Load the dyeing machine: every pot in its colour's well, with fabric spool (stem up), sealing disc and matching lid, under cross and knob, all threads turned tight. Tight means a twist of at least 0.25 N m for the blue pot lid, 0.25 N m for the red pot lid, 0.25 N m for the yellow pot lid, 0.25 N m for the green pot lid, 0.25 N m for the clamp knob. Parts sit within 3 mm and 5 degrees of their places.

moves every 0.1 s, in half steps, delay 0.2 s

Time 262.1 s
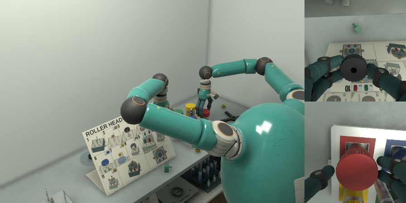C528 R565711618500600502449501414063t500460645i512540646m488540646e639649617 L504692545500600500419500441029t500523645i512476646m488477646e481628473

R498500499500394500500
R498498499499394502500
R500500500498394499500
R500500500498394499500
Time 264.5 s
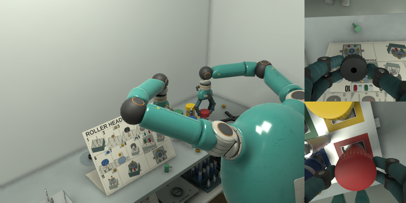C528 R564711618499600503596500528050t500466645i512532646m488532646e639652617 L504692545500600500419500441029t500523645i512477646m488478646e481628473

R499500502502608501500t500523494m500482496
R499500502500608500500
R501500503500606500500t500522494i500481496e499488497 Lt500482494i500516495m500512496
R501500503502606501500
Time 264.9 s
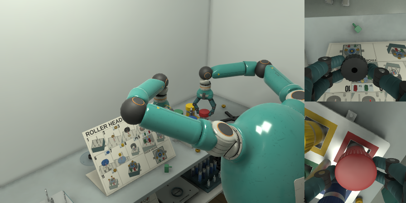C528 R564711618499600503587502450050t500466645i512533647m488533646e639651617 L504692545500600500419500441029t500524645i512477646m488478646e481628473

R501500503502608501500 Lt500483494i500515495
R501500503502608501500t500521495i500482496m500483497
R501500503502606501500
R501500503502606501500
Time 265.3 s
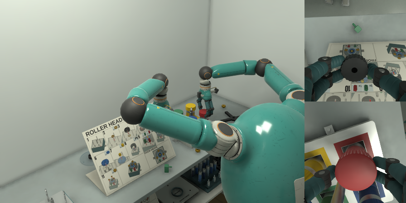C528 R564711618499600502525502403050t500466645i512533647m488533646e639649617 L504692545500600500419500441029t500524645i512477646m488478646e481628473

R502500501502606501500
R502500501502606501500
R500500500500606500500
R500500500500598500500e498486496
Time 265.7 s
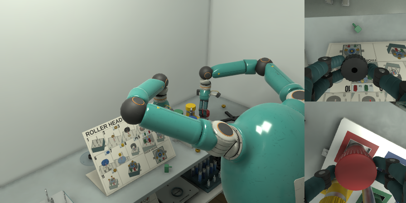C528 R564711618498600502448501414050t500466645i512533647m488533646e640648617 L504692545500600500419500441029t500524645i512477646m488478646e481628473

R500500500501584498500
R500500500501550498500t500520495i500483497m500484497
R502500501500518500500
hold
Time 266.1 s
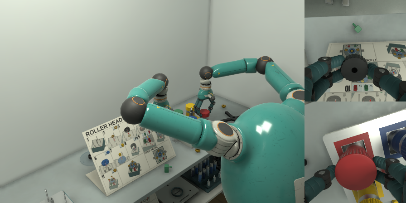C528 R564711618499600502407499464050t500466645i512533647m488532647e639646616 L504692545500600500419500441029t500524645i512477646m488478646e481628473

hold
Rt500510498i500492499m500492499
R500500500501498498500t500499500i500499500m500499500
Rt500498500i500501500m500501500
R500500500501496498500t500498500i500503500m500503500
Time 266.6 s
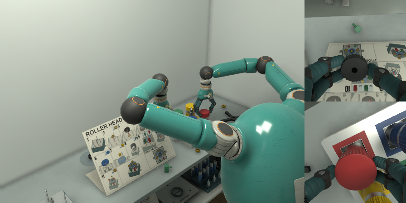C528 R564711618498600502405499467051t500465645i512533647m488533647e640646616 L504692545500600500419500441029t500524645i512477646m488478646e481628473

R502500501500468500500t500497500i500504500m500504500
R499500502500434500500t500495500i500506500m500506500
R500500500500406500500t500496500
R498500499498390499500
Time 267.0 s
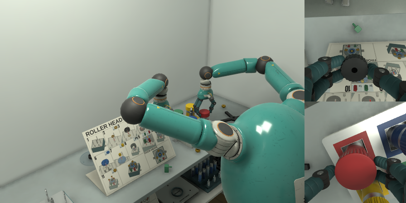C528 R565711618498600502412499452057t500462646i512536647m488536647e640647616 L504692545500600500419500441029t500524645i512477646m488478646e481628473

R498500499498384499500i500501500
R497500501500384500500
R500500500500384500500
R500502500500382500500e499502502
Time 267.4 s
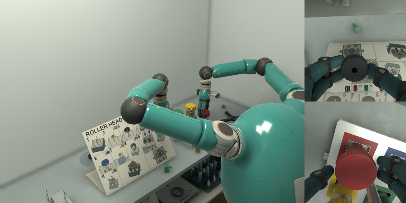C528 R564711618499600502475501403064t500459645i512540647m488540647e639649617 L504692545500600500419500441029t500524645i512477646m488478646e481628473

R498500499500384500500
R498500499500384500500
R498498499500382500500
R500500500500384500500
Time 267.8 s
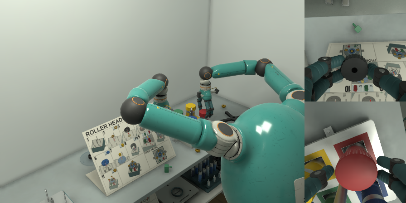C528 R564711618499600502558503419064t500459645i512540647m488540647e639650617 L504692545500600500419500441029t500524645i512477646m488478646e481628473

R500500500500384500500
R501500498500384500500
R499500497498384499500
R500500500501382498500e498500499
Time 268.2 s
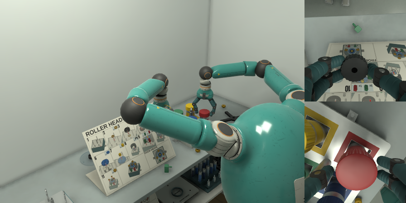C528 R564711618498600502600502493064t500459645i512540647m488540647e640653617 L504692545500600500419500441029t500524645i512477646m488478646e481628473

R500500500500382500500
R500500500500386500500
R501502498498394499500
R501500498500408500500t500504500i500496500m500496500
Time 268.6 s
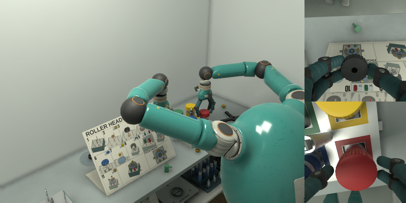C528 R564711618498600502569499572064t500459645i512540647m488540647e639653617 L504692545500600500419500441029t500524645i512477646m488478646e481628473

R500500500500446500500t500507500i500494500m500494500
Rt500507499i500495499
R500500500500498500500t500503500i500497500m500497500
R500500500500504500500t500505500i500495500m500495500
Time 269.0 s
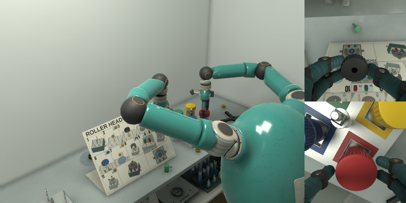C528 R564711618498600502522498597056t500463646i512536647m488536647e639654618 L504692545500600500419500441029t500524645i512477646m488478646e481628473

R500500500500534500500t500500501m500499500
R500500500500568500500t500502500i500498500m500498500
R500500500500594500500t500512497i500492498m500491498
R500500500500608500500t500522493i500484496m500483496e498488499
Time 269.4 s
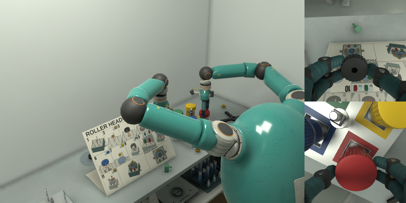C528 R564711618498600502539498592053t500465646i512534647m488535647e639654618 L504692545500600500419500441029t500524645i512477646m488478646e481628473

R500500500502614501500t500526492i500480495m500480495
R499500502502616501500t500524493
R500498500500618500500
R500498500500618500500t500523494i500481496
